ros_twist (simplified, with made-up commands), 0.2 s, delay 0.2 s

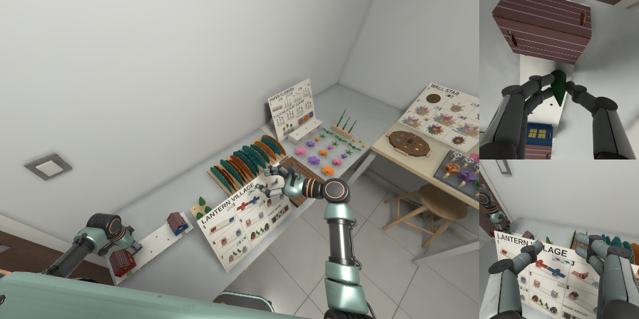R 507 -28 342, 35 85 -39, 92 -38 0, 50, tips 0 -34 146, 12 33 146, -12 33 147. L 294 479 66, 1 2 -100, 57 82 2, 15, tips 0 17 145, 12 -15 146, -12 -14 145. Base. Camera 129 11 895, 64 8 -77, 13 -99 0

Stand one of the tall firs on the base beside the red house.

right_twist: {linear: {x: 0.000, y: 0.000, z: 0.000}, angular: {x: 0.00, y: 0.00, z: 0.00}}
right_gripper: {position: 0.050}
right_thumb: {thumb_x: 0.000, thumb_y: 0.000, thumb_z: 0.000}
right_index: {index_x: 0.000, index_y: 0.000, index_z: 0.000}
right_middle: {middle_x: 0.000, middle_y: 0.000, middle_z: 0.000}
left_twist: {linear: {x: 0.000, y: 0.000, z: 0.000}, angular: {x: 0.00, y: 0.00, z: 0.00}}
left_gripper: {position: 0.019}
left_thumb: {thumb_x: 0.000, thumb_y: 0.025, thumb_z: 0.001}
left_index: {index_x: 0.000, index_y: -0.024, index_z: 0.003}
left_middle: {middle_x: 0.000, middle_y: -0.019, middle_z: 0.004}
cmd_vel: {linear: {x: 0.000, y: 0.000}, angular: {z: 0.00}}
